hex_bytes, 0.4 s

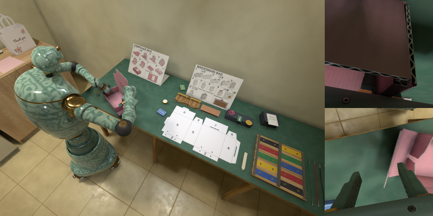R -220 957 762, -13 98 13, -89 -17 42, 62. L -437 1085 1053, 44 83 35, -63 0 78, 9. Base. Camera 1109, 3 78 62, 100 -3 0

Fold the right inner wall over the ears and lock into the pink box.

8F05C3AF677979BCA0614800800800800800800F10800800800
